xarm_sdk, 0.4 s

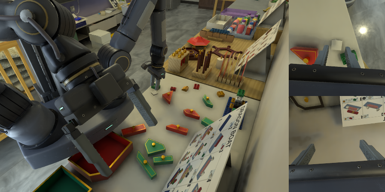R 493 -52 437, 63 12 -77, -19 98 0, 110. L 33 460 57, -3 -12 -99, -98 22 0, 39. Base. Camera 662 -159 692, -59 51 -63, 67 74 -3
right.set_servo_cartesian([493.4, -51.8, 437.0, -179.8, 39.6, -168.8])
right.set_gripper_position(850)
left.set_servo_cartesian([33.3, 459.9, 56.6, 179.9, -7.1, -102.5])
left.set_gripper_position(304)
base.move(0.0, 0.0, 0.0)

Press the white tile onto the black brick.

right.set_servo_cartesian([493.5, -51.4, 437.1, -179.8, 39.6, -168.9])
left.set_servo_cartesian([33.6, 461.9, 15.3, 179.9, -7.0, -102.6])
base.move(0.1, 0.1, 0.0)
